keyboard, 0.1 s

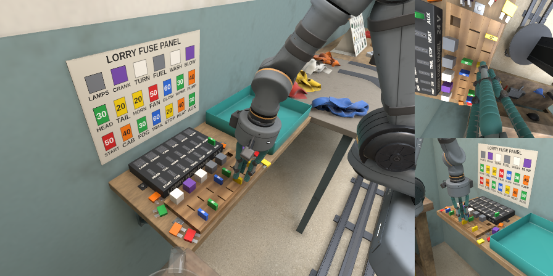R 117 481 462, -9 99 6, 94 6 35, 21. Base. Camera 542, 2 61 79, 100 -3 0

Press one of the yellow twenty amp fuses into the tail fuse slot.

-
